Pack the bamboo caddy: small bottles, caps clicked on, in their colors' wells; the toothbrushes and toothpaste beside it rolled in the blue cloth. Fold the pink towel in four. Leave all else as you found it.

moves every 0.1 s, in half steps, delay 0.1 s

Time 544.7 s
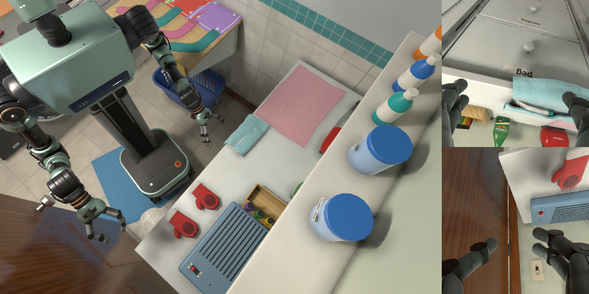C568 R408731262549564441577500564045t500468645i512531646m488530646e330740338 L495785382551574457554511583124t500571645i512430646m488430646e423727473

L485534511498518480500
L491526508500514484500
L492520506500510487500
L496510505
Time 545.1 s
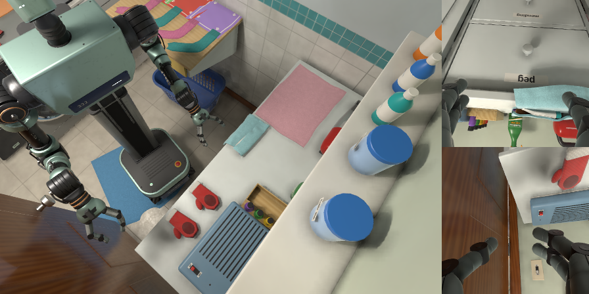C568 R408731262549564441577500564045t500468645i512531646m488530646e330740338 L492792383556566450566502575124t500571645i512430646m488430646e417725474

L497502503
hold
hold
B500501500
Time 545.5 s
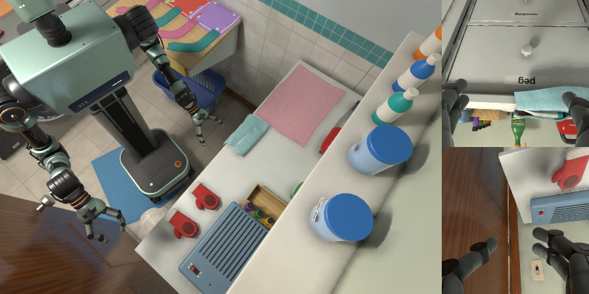C568 R408731262549564441577500564045t500468645i512531646m488530646e330740338 L491793384556564448567500574124t500571645i512430646m488430646e416724474

B498509500
B496524500
B493539500
B492547500
